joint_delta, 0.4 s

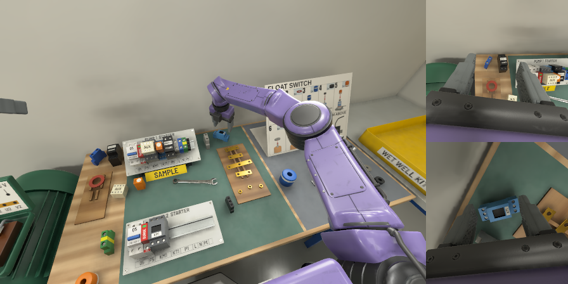R joints 103 17 56 48 83 88 49, 692 -232 71, 14 -15 -98, -74 -67 0, 66. L joints 138 77 74 109 68 82 0, 553 337 371, 75 -16 -64, -20 -98 0, 64. Torso joints 721. Base. Camera 127 -22 588, 67 -19 -72, -28 -96 0

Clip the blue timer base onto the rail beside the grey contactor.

R474508507510499458467500 L500501500500500500500500 B500500500
